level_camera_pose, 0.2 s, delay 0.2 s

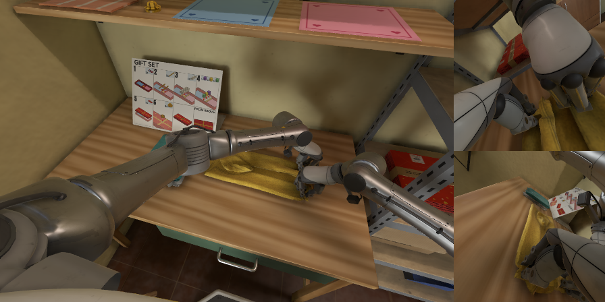R 273 652 372, -2 100 1, -88 -2 47, 0, tips 16 36 134, 25 51 135, 6 54 135, -11 52 132. L 305 652 479, 2 100 0, -99 2 10, 1, tips 16 -38 135, 26 -53 136, 9 -56 136, -11 -51 132. Base. Head 16 49. Camera 672, 0 75 66, 100 0 0
R568663343498600501412498547000t500500500i500500500m500500500r500500500 L576663370502600500401502510001t500500500i500500500m500500500r500500500 B500500500 E500500

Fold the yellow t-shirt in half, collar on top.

R568663343498600501412497547000t505538483i494480490m499489494 L576663370502600499401502511000t505461481i492521489m497512493
